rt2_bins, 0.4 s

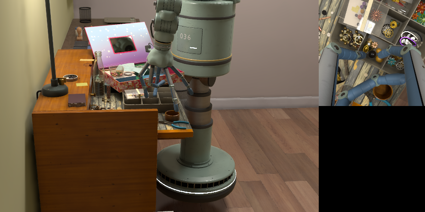R 569 89 64, -1 -15 -99, -17 97 -14, 182, tips 0 -30 192, 29 -9 192, 84 116 167, -84 115 167, 39 13 131. Camera 1848 879 641, -79 -48 -38, -52 85 2

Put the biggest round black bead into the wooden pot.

0 132 129 111 124 122 122 0 128 128 128 128 128 128 128 128 128 128 128 128 128 128 124
